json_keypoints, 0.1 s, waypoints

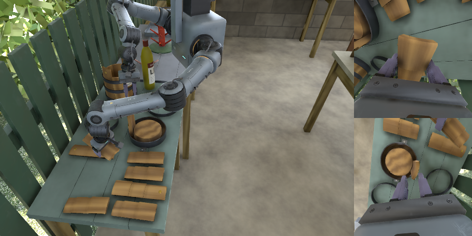R 417 136 252, 12 19 -97, 99 -8 10, 30. L 604 298 111, 1 -37 -93, 85 50 -19, 74. Base. Camera 596 1142 970, -30 -69 -66, -92 40 -1
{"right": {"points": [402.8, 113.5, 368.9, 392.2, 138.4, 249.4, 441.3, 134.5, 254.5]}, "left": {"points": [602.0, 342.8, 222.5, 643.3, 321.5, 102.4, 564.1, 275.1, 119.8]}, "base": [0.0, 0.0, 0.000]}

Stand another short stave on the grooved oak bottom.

{"right": {"points": [386.1, 102.3, 386.6, 377.8, 127.6, 267.0, 426.6, 130.9, 274.6]}, "left": {"points": [573.4, 335.8, 241.7, 607.9, 295.7, 125.9, 530.9, 264.3, 145.3]}}
